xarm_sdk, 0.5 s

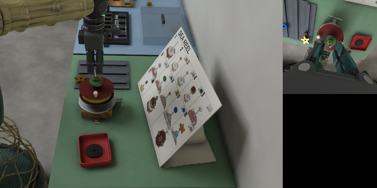R 592 81 200, -1 -1 -100, 28 -96 0, 31. Camera 926 -758 881, -15 73 -67, 97 25 6
arm.set_servo_cartesian([592.0, 80.6, 199.5, 179.8, 0.4, 16.3])
arm.set_gripper_position(236)

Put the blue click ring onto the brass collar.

arm.set_servo_cartesian([564.2, 151.0, 232.2, 179.9, 0.4, 16.3])
arm.set_gripper_position(279)
